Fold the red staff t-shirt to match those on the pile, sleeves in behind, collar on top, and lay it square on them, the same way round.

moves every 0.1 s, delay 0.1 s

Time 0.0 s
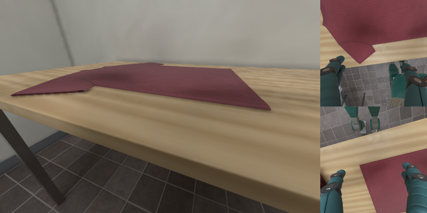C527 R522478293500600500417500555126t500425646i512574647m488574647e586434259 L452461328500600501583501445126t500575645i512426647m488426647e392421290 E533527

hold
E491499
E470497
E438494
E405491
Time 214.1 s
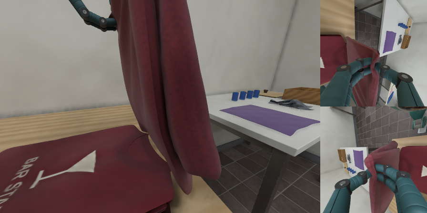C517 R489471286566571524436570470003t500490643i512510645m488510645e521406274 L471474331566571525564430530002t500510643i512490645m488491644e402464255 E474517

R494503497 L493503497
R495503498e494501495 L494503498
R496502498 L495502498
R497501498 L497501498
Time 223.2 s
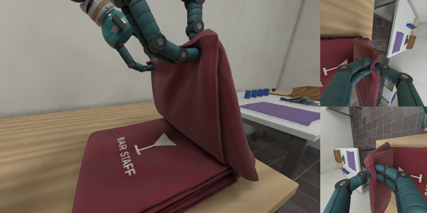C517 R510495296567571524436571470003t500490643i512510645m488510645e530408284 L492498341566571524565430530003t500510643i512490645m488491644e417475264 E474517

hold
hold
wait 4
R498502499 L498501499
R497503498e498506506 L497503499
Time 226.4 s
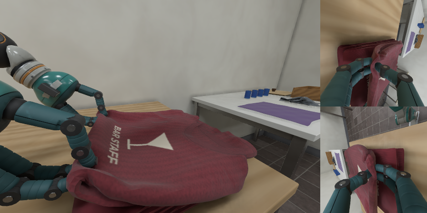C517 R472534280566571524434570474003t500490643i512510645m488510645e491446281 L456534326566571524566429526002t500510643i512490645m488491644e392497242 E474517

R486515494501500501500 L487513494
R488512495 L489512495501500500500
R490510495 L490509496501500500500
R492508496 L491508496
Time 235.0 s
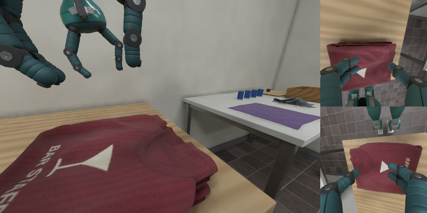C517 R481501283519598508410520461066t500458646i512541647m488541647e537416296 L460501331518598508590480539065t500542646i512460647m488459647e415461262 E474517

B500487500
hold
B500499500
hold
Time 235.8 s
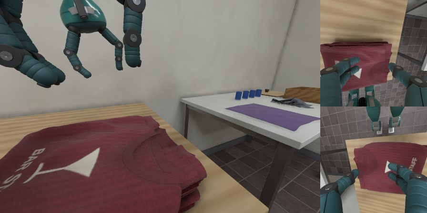C517 R481501283519598508410520461066t500458646i512541647m488541647e537416296 L460501331518598508590480539065t500542646i512460647m488459647e415461262 E474517

B500494500
B499493500
B499492499
B500492499
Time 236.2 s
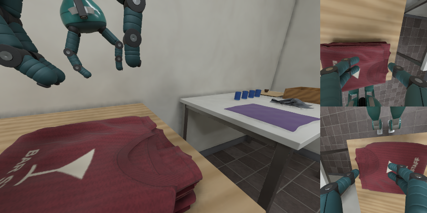C517 R481501283519598508410520461066t500458646i512541647m488541647e537416296 L460501331518598508590480539065t500542646i512460647m488459647e415461262 E474517

B500492500
B500491500
B500490500
B500490500
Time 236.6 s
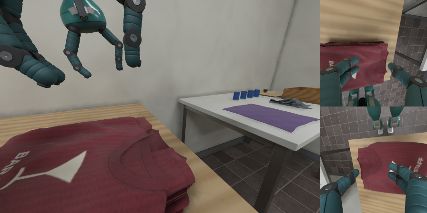C517 R481501283519598508410520461066t500458646i512541647m488541647e537416296 L460501331518598508590480539065t500542646i512460647m488459647e415461262 E474517

B500490500
B499489499
B499489499
B500489500
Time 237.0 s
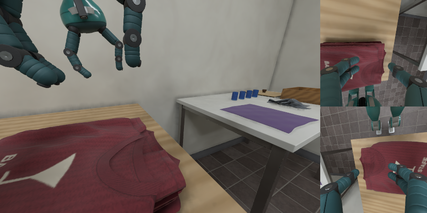C517 R481501283519598508410520461066t500458646i512541647m488541647e537416296 L460501331518598508590480539065t500542646i512460647m488459647e415461262 E474517

B500489500
B500489500
B500489500
B500490500
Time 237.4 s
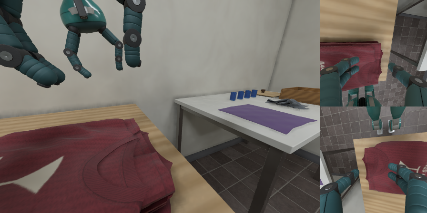C517 R481501283519598508410520461066t500458646i512541647m488541647e537416296 L460501331518598508590480539065t500542646i512460647m488459647e415461262 E474517

B499490499
B499490499
B500491500
B500492500
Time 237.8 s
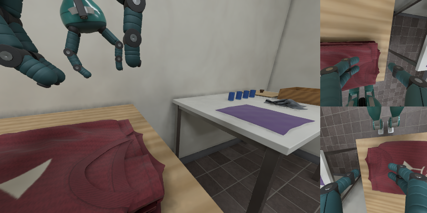C517 R481501283519598508410520461066t500458646i512541647m488541647e537416296 L460501331518598508590480539065t500542646i512460647m488459647e415461262 E474517

B500492500
B500493500
B500494500
B500494499
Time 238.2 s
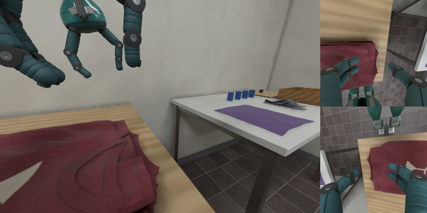C517 R481501283519598508410520461066t500458646i512541647m488541647e537416296 L460501331518598508590480539065t500542646i512460647m488459647e415461262 E474517

B500495499
B500496500
B500497500
B500498500
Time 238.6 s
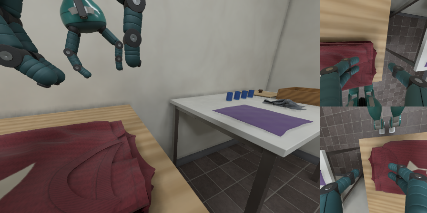C517 R481501283519598508410520461066t500458646i512541647m488541647e537416296 L460501331518598508590480539065t500542646i512460647m488459647e415461262 E474517

hold
hold
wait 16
E506501
E526505
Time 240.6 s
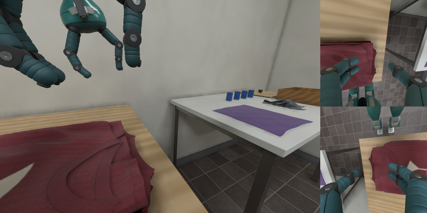C517 R481501283519598508410520461066t500458646i512541647m488541647e537416296 L460501331518598508590480539065t500542646i512460647m488459647e415461263 E474517

E557512
E591519
E619524
E636527
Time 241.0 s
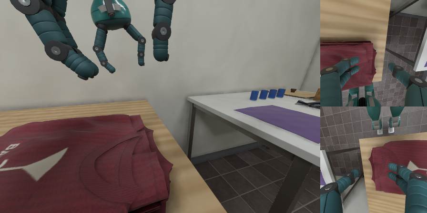C520 R496499285520598503403520485066t500458646i512541647m488541647e553415284 L488499337520598503597480515065t500542646i512460647m488459647e427460282 E489520

E638527
E627525
E602520
E567513
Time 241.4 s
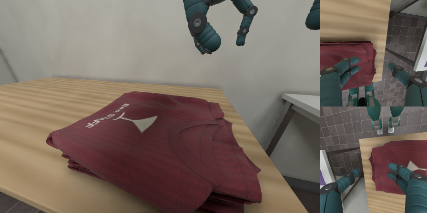C526 R525497279519598493408520535066t500458646i512541647m488541647e575412250 L543497328519598493592480466065t500542646i512460647m488459647e463457310 E518526

hold
hold
hold
hold
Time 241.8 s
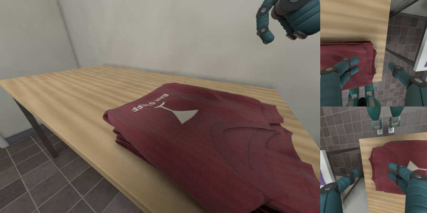C528 R536496272517598489419520555066t500458646i512541647m488541647e578411232 L565496315517598489582480446065t500542646i512460647m488459647e483456316 E531528

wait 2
R500501500t500502500i500498500m500498500 L500501500t500498500i500502500m500502500
R500503500t500504500i500497500m500497500 L500503500t500496500i500503500m500503500
R500505499t500515498i500489499m500489499 L500505500t500485498i500511499m500511499
R499506499t500505500i500495500m500495500 L499506499t500495500i500505500m500505500
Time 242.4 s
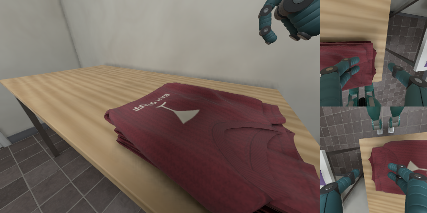C529 R536496271517598489419520555063t500459646i512540647m488540647e578412232 L566496315517598489581480445063t500541646i512461647m488460647e484457316 E532529

R499507499t500501500i500499500m500499500 L499507499t500499500i500501500m500501500
R499509499t500506500i500495500m500495500 L499508499t500494499i500505499m500505499
R499511498t500502500i500497500m500497500 L499510499t500498500i500503500m500503500
R499512498t500507499i500494499m500494499 L499511499t500493499i500505499m500506499
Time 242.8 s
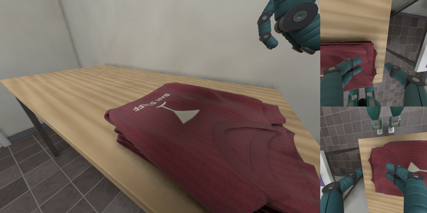C529 R536499271517598489419520555052t500466645i512534646m488534646e578413233 L565499315517598489581480445051t500534645i512466646m488465646e483458317 E532529

R499513498t500501500i500498500m500497500 L499512498t500499501i500502501m500502501
R499514498t500505499i500496499m500496499 L499512498t500495500i500504500m500504500
R499514498t500514496i500489498m500489498 L499513499t500486496i500511498m500511498
R499514498500499500500t500504501i500496501m500496501e497503505 L499513499t500496500i500505500m500505500
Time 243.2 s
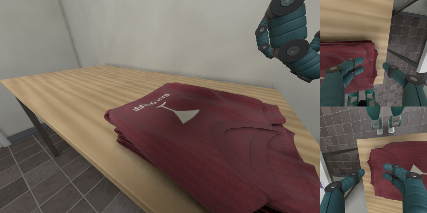C529 R536505270517598489419520555041t500471645i512530646m488529646e578415235 L565505314516598489581480445041t500529645i512470646m488470646e482461318 E532529

R498514498i500497501m500497501e497503505 L499513498t500499501i500504501m500504501
R498514498t500500502i500499501m500499501e499504505 L499513498t500499501i500502500m500502500
R499514498t500513496i500490497m500490497e498505506 L499514499500499500500t500500501i500502500m500502500
R499513499t500504500i500496500m500495500 L500513499t500495499i500504499m500504499
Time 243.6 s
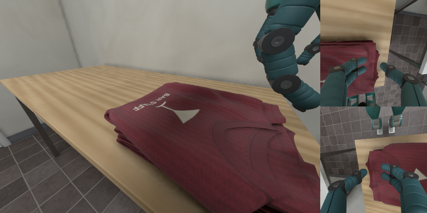C529 R535511269517598489419521554031t500476645i512524646m488524646e577417238 L565510314516598489581480445029t500523645i512477646m488476646e481464318 E532529

R499514498500500501500t500501501i500497501 L499514498t500487495i500511497m500511497
R499515498t500499503i500499502m500499502 L499513498t500497501i500503501m500503501
R499514498t500501501i500497501m500497501 L499512499t500499502i500502501m500502501
R498514498t500503499i500497499m500498499 L499513499t500502503i500501502m500501502
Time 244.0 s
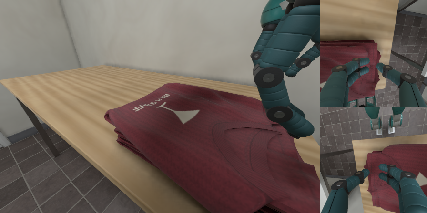C529 R534518269516598489419520555020t500482646i512519647m488519647e576420241 L564517313517598489582480446014t500515643i512483645m488483645e480468319 E532529

R498514498t500514494i500489496m500489496 L499513498t500498501i500503501m500503501
R499514498t500505500i500495500m500495500 L499513498t500495500i500504500m500504500
R499514498500499500500m500498501e496505506 L499513498i500505500m500505500
R499514498t500499503i500499502m500500502e495504506 L499514499t500497499i500503499m500503499
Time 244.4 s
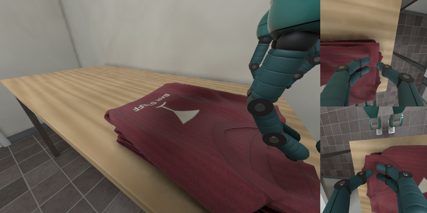C529 R534524268517598489419520554004t500491643i512512645m488511645e576423243 L564522312517598489582480446013t500515645i512485647m488485647e480470319 E532529

R498513499t500502501i500497501m500497501 L499513499t500488494i500511496m500511496
R499512499t500504500i500495500m500496500 L499511499t500496500i500505500m500505500
R499512498t500505500i500495500m500495500 L499511498i500503501m500503501
R499509499i500495500m500495500 L499509499t500502503i500501502m500501502
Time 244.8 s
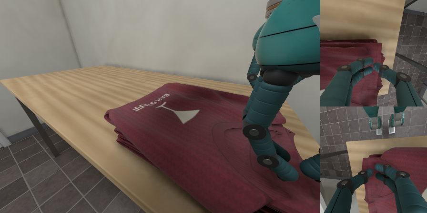C529 R533529267517598489418520554002t500491645i512510647m488510647e574425246 L563527312517598489582480446000t500506642i512493645m488493645e479473319 E532529

R499507499i500496500m500495500 L500507499t500498502i500503501m500503501
R499507499t500506497i500494498m500495498 L500506499t500493497i500506497m500506497
R500505499t500516492i500487494m500488494 L500504499t500482490i500515493m500515493
R500503500t500525484i500480489m500481489 L499503500t500473482i500522488m500523488
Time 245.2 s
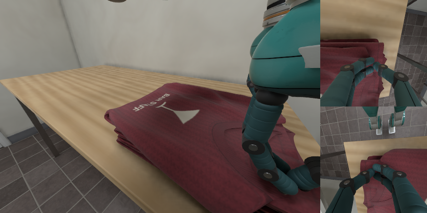C529 R533533267517598489418520554000t500495645i512505647m488505647e573427248 L563530312517598489582480446000t500506645i512495646m488494646e479475319 E532529

R500502500t500519489i500485492m500486493 Lt500479487i500517491m500517491
R500501500t500511494i500491495m500491496 L500501500500499500500t500486493i500511495m500511495
Rt500503498i500497498m500497499 Lt500494497i500505498m500505498
Rt500498501i500501501m500502501 Lt500500499i500500501m500500501
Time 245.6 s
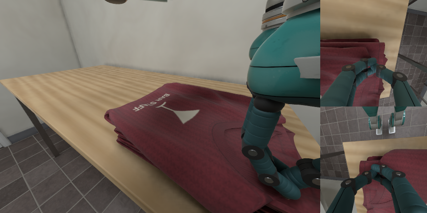C529 R533534267517598489418520554000t500499643i512503645m488503645e573428248 L563531311517598489582480446000t500501643i512498644m488499645e479475319 E532529

Rt500498500i500501500 L500500501t500503501i500498501m500498501
R499500501t500499500 L498500501t500502500m500498500
R498501502 L497501502
R497501503 L496501503i500499500m500499500
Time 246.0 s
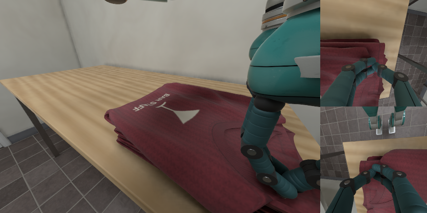C529 R533534267517598489418520554000t500496644i512505646m488505646e573428248 L563531312517598489582480446000t500505644i512496646m488496646e479475319 E532529

R497501503 L496501503
R497501502 L495501503
R497501502 L496501503t500490495i500508496m500508496
R498501502 L497501502t500479488i500516491m500516491
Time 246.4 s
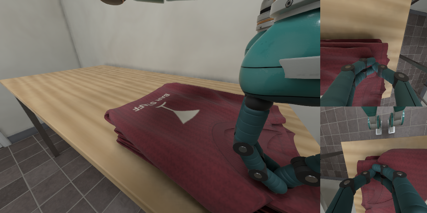C529 R532534268517598489418520554000t500496644i512505646m488505646e572428249 L561532313517598489582480446000t500505644i512496646m488496646e477476320 E532529

Lt500475483i500521488m500521488
R500501500 L499501500i500519489
R500501500 Lt500478485i500519489
R500501500 L500501500
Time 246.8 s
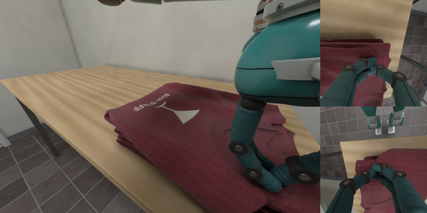C529 R531535269517598489418520554000t500496644i512505646m488505646e572429249 L560532313517598489582480446000t500500641i512499644m488499644e476476321 E532529

R500501500i500499500 Lt500479486m500518490
Rm500499500 L500501500
R500501500t500501500 L500501500
R500501500 L500501500
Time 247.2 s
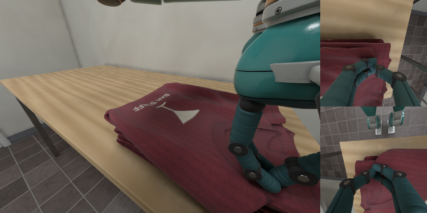C529 R531535269517598489418520554000t500496644i512505646m488505646e572429250 L560533313517598489582480446000t500499641i512499644m488500644e476476321 E532529

R500501500t500511495i500491496m500492496 L501501500
R501501500t500522487i500482491m500483491 L501501500
Rt500526482i500478487m500479487 L500501500
R500501500m500480488 L500501500
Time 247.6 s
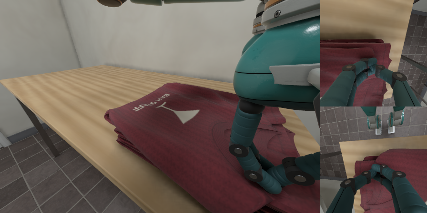C529 R531535269517598489418520554000t500499643i512503646m488503645e572429250 L560533313517598489582480446000t500499641i512499644m488500644e476476320 E532529

Rt500523484i500480488 L500501500
R500501500 L500501500
Ri500481489 L500501500
R500501499 L500501500
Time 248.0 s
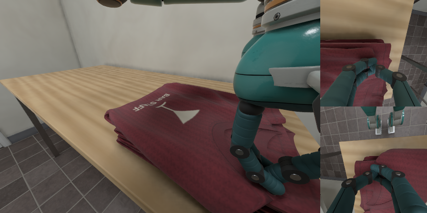C529 R531536269517598489418520554000t500502642i512501644m488502644e572430250 L560533313517598489582480446000t500499641i512499644m488500644e476476320 E532529

R500501499t500521485
R500501500
hold
hold
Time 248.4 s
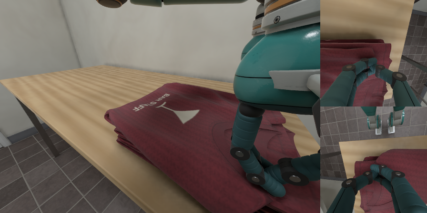C529 R531536269517598489418520554000t500502642i512501644m488502644e572430250 L560534313517598489582480446000t500499641i512500644m488500644e476476320 E532529

hold
R500501500 L500501500
R500502500 L500503500
R500503500 L500504500
R500503500 L500504500
R500503500 L500504500
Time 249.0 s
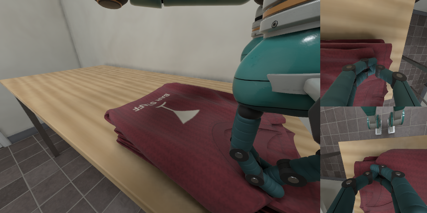C529 R531537268517598489418520554000t500502642i512501644m488502644e572430250 L560535313517598489582480446000t500499641i512500644m488500644e476477320 E532529

R500503500 L500504500
R500504500 L500504500
R500504500 L500504499
R500499500 L500499500
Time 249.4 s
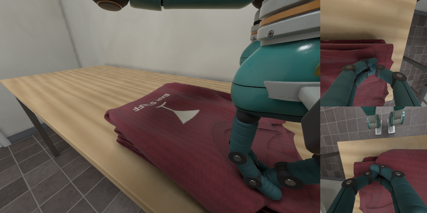C529 R531538269517598489418520554000t500502642i512500644m488502644e571431251 L560536313517598489582480446000t500499641i512500644m488500644e476478320 E532529

hold
hold
hold
hold
hold
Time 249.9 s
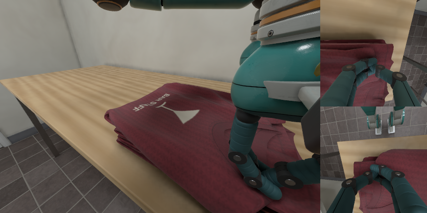C529 R531538269517598489418520554000t500502642i512500644m488502644e572431251 L560536313517598489582480446000t500499641i512500644m488500644e476478320 E532529

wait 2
R501501499 L500501499
hold
R500501500
R500501500 L501501500
hold
L500501500
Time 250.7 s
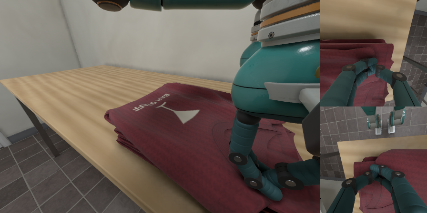C529 R531538268517598489418520554000t500502642i512500644m488502644e572431251 L561537313517598489582480446000t500499641i512500644m488500644e477478320 E532529

L500501500
hold
L500501500
L500501500
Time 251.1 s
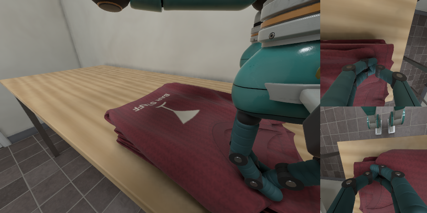C529 R531538268517598489418520554000t500502642i512500644m488502644e572431251 L561537313517598489582480446000t500499641i512500644m488500644e477478320 E532529

hold
L500501500
R500501500
L500501500
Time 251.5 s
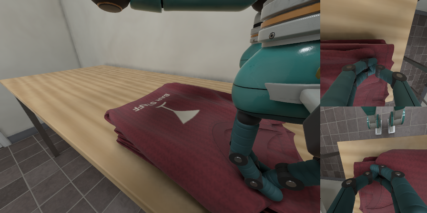C529 R531538268517598489418520554000t500502642i512500644m488502644e572431251 L561537313517598489582480446000t500499641i512500644m488500644e477478320 E532529

hold
L501501500
hold
L500501499
hold
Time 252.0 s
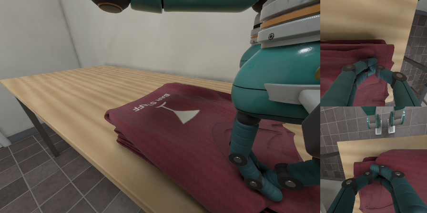C529 R531538268517598489418520554000t500502642i512500644m488502644e572431251 L561538313517598489582480446000t500499641i512500644m488500644e477479320 E532529

L500501500
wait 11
R500500500
hold
hold
L500501500
R501501500 L501501500
R502501500
R503500499 L502500500
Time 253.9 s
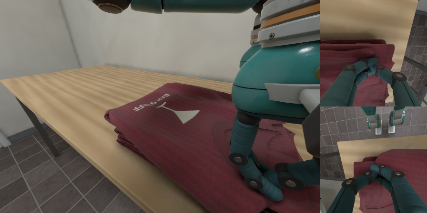C529 R532538268517598489418520554000t500502642i512500644m488502644e572431251 L561538313517598489582480446000t500499641i512500644m488500644e477479320 E532529

R504500499 L504500500
R505500500 L504501500
R506500500 L504501500
R506500500 L504500500
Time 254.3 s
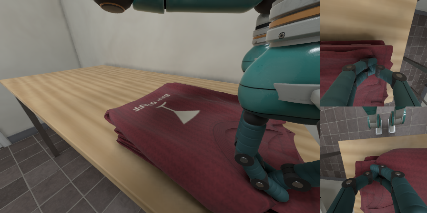C529 R533538268517598489418520554000t500502642i512500644m488502644e573431250 L562538313517598489582480446000t500499641i512500644m488500644e478479319 E532529

R505500500 L504500500
R505500500 L504500501
R505500500 L504500501
R505501500 L504500500
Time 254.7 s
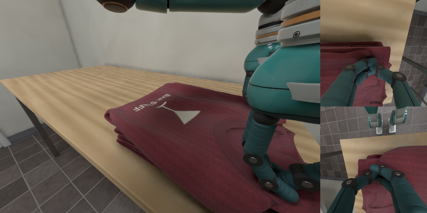C529 R536538268517598489418520554000t500502642i512500644m488502644e575431249 L564538313517598489582480446000t500499641i512500644m488500644e480479319 E532529

R505501499 L504501500
R505501499 L504500500
R505501500 L503500500
R503501500 L502500500
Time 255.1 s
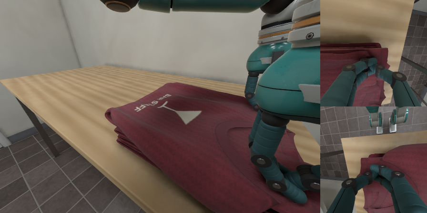C529 R538539268517598489418520554000t500502642i512500644m488502644e576431248 L565538313517598489582480446000t500499641i512500644m488500644e481479318 E532529

hold
R501500500 L501500500
hold
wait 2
R500496500 L500497501
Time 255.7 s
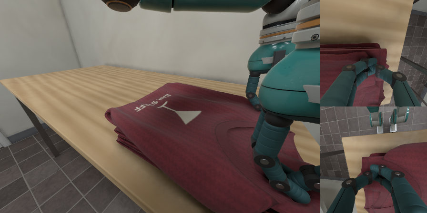C529 R538539268517598489418520554000t500502642i512500644m488502644e577431248 L566538313517598489582480446000t500499641i512500644m488500644e482479317 E532529

R499493500 L500493501
R498493500 L498492500
R496495501 L495495500
R492497502 L492498501
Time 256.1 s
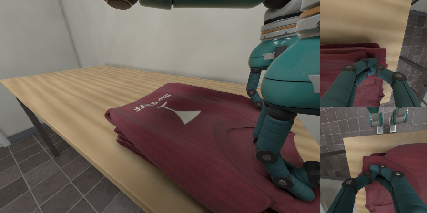C529 R538537268517598489418520554000t500502642i512500644m488502644e577430247 L565535313517598489582480446000t500499641i512500644m488500644e481477318 E532529

R490499502 L490500502
R490501501m500482490 L490502501
R492503501 L492503501
R495505501t500519487i500484491m500484491 L494505500
